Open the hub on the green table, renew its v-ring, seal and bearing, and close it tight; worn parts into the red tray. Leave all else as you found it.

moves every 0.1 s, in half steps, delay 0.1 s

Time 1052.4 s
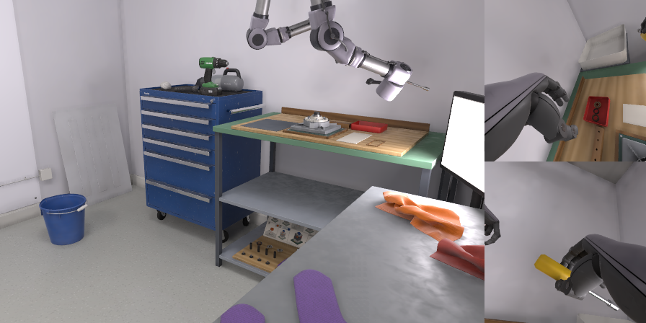C517 R660527655531535589543412520022t515527624i522564625m505564625r488543556l472540551e573490586 L623512729507600499401507485049t515485624i523422625m505422625r489460566l473462559e518489711

L397474533500476509500
L392474519501480503500
L416478510501486503500
L459488503
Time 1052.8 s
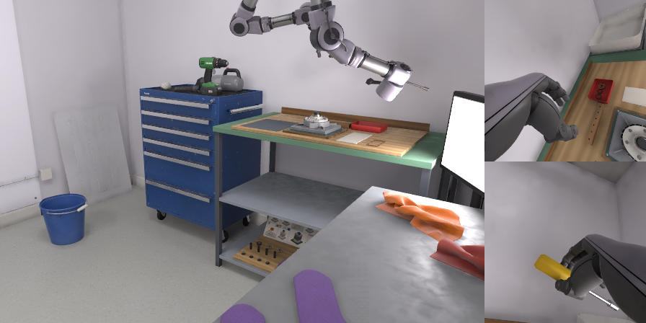C517 R660527655531535589543412520022t515527624i522564625m505564625r488543556l472540551e573490586 L601506736500600500405500469049t515485624i523422625m505422625r489460566l473462559e499473732

hold
hold
L499502502500498500500
hold
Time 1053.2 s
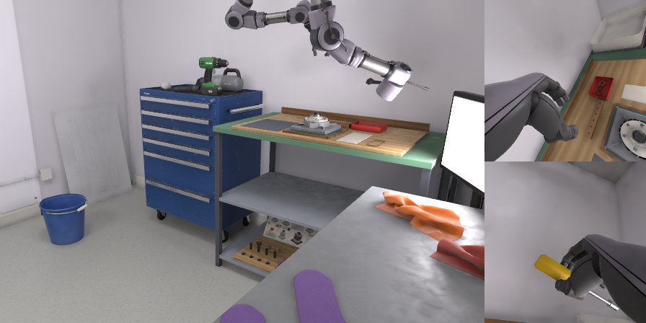C517 R660527655531535589543412520022t515527624i522564625m505564625r488543556l472540551e573490586 L598505736500600500405500468049t515485624i523422625m505422625r489460566l473462559e494465740

L500500500500500500500
B499500502
B498500507
B497500515
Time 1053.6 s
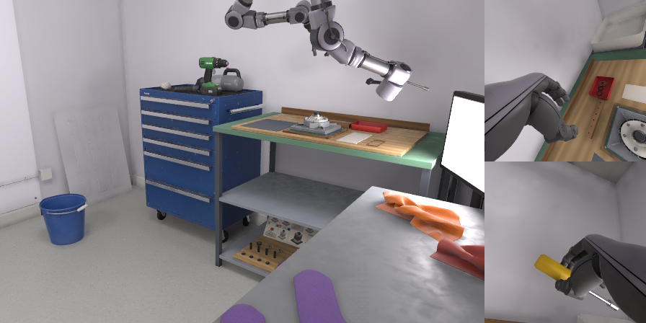C517 R660527656530535589543412520022t515527624i522564625m505564625r488543556l472540551e573490586 L598505736500600500406500467049t515485624i523422625m505422625r489460566l473462559e494465739

B496501524
B494502532
B492502540
B490502548
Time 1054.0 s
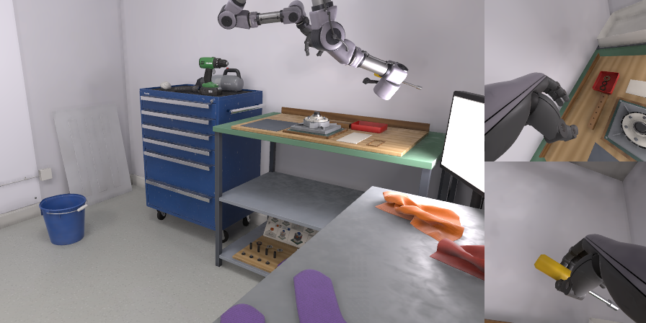C517 R656527666523535591541412523022t515527624i522564625m505564625r488543556l472540551e574490589 L588505741500600500408500460049t515485624i523422625m505422625r489460566l473462559e485465737

B489502555
B488503562
B488503566
B486503572
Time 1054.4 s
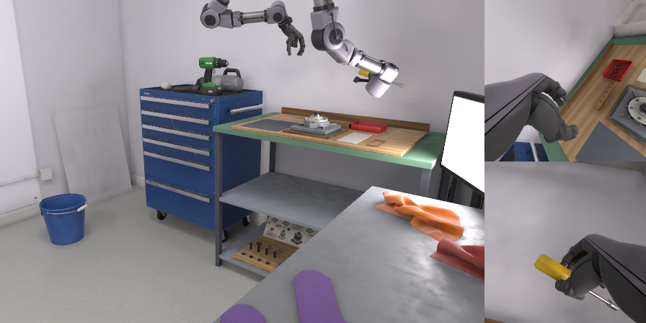C517 R644527686508535594537412530022t515527624i522564625m505564625r488543556l472540551e576490596 L564505748500600500417500445049t515485624i523422625m505422625r489460566l473462559e465465728

B485503576
B484503580
B484503580
B484503583
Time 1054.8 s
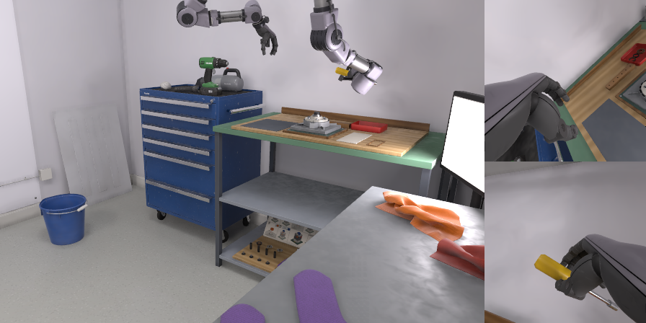C517 R623527710486535593529412537022t515527624i522564625m505564625r488543556l472540551e577490606 L531505752500600500431500427049t515485624i523422625m505422625r489460566l473462559e439465710

B484503585
B484503585
B484503582
B484503580
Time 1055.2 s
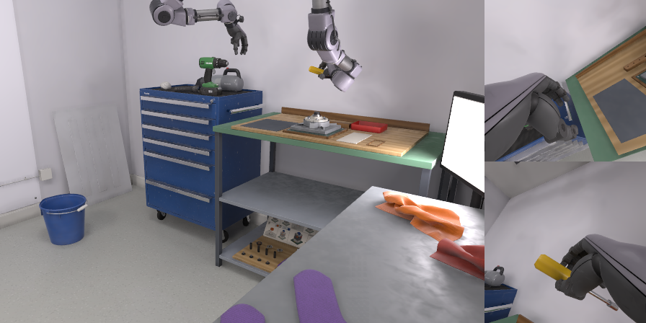C517 R594527729464535587519412543022t515527624i522564625m505564625r488543556l472540551e576490618 L495505748500600500451500413049t515485624i523422625m505422625r489460566l473462559e416465685

B485503579
B485503576
B486503570
B487503566
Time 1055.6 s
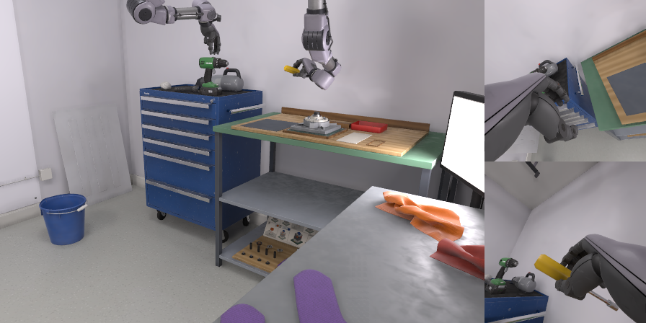C517 R565527741445535576509412546022t515527624i522564625m505564625r488543556l472540551e572490628 L463505736500600500473500404049t515485624i523422625m505422625r489460566l473462559e401465656

B489503559
B490502552
B492502544
B493502537
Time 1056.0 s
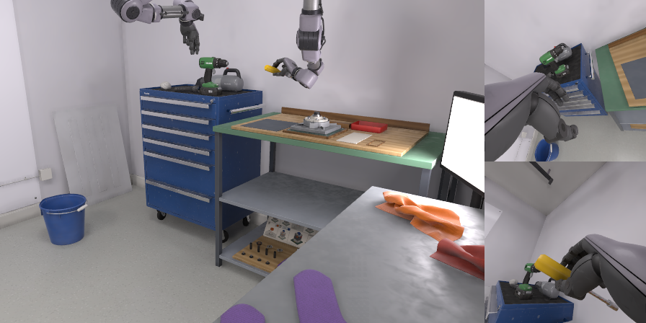C517 R541527744433535566501412547022t515527624i522564625m505564625r488543556l472540551e567490635 L442505722500600500489500401049t515485624i523422625m505422625r489460566l473462559e394465632

B494502529
B496501521
B498500512
hold
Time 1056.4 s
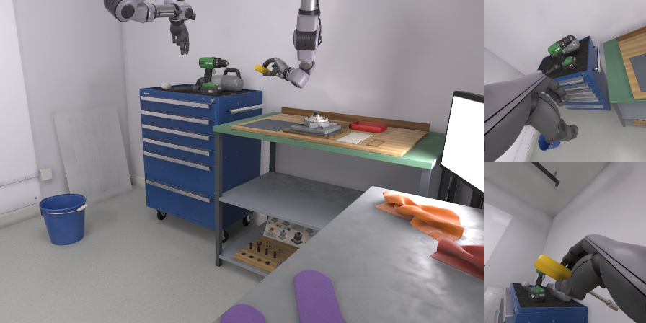C517 R530527745428535560497412547022t515527624i522564625m505564625r488543556l472540551e564490638 L433506715500600500497500400049t515485624i523422625m505422625r489460566l473462559e393465619

hold
hold
hold
hold
R500502500 L500502500
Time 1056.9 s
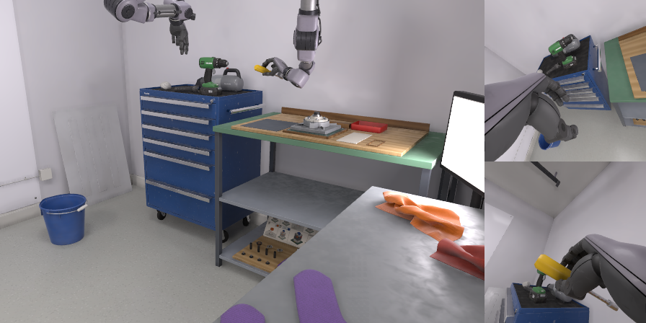C517 R530527745428535560497412547022t515527624i522564625m505564625r488543556l472540551e564490639 L433505715500600500498500400049t515485624i523422625m505422625r489460566l473462559e393465619

R500510500e500510500 L500510500e500510500
R500522500e500524500 L500522500e498522500
R500536500e500536500 L500536500e500536500
R500548500e502540504 L500546500e508548497
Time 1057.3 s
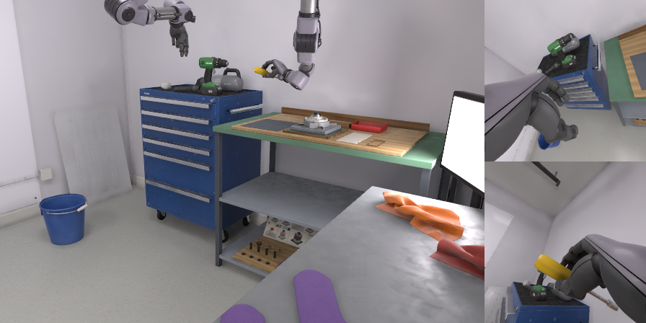C517 R530530745428535560497412547022t515527624i522564625m505564625r488543556l472540551e564492639 L433509715500600500498500400049t515485624i523422625m505422625r489460566l473462559e393467618

R500552500e503540508 L500552500e514554493
R500548500e502540504 L500550500e510550495
R500542500e500542500 L500544500e502544500
R500538502e500542498 L500538500e498540502
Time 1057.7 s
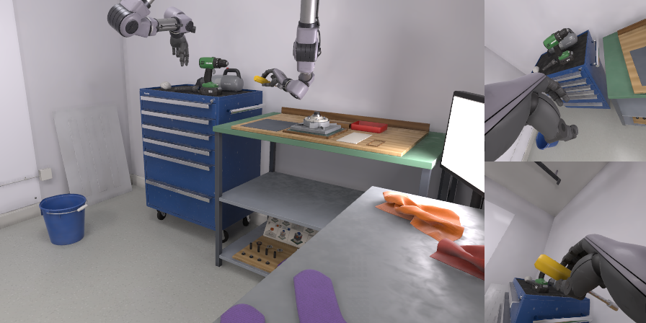C517 R530541745428535560497412547022t515527624i522564625m505564625r488543556l472540551e565501640 L433520715500600500498500400049t515485624i523422625m505422625r489460566l473462559e395478617

R500540502e500542498 L500538500e498540502
R502540500e500542500 L500542500e500542500
R500542500e500542500 L500544500e502544500
R500540500e500542498 L500540500e500542502
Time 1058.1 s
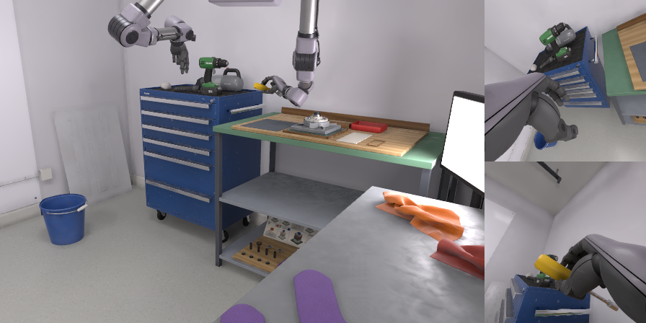C517 R530550745428535560497412547022t515527624i522564625m505564625r488543556l472540551e565510640 L433529715500600500498500400049t515485624i523422625m505422625r489460566l473462559e395487617

R500542500e500542500 L500542502e500542502
R500540500e500542498 L500538502e498540502
R500532500e497544492 L500532500e488532505
R500516500e497534488 L500518500e482516507
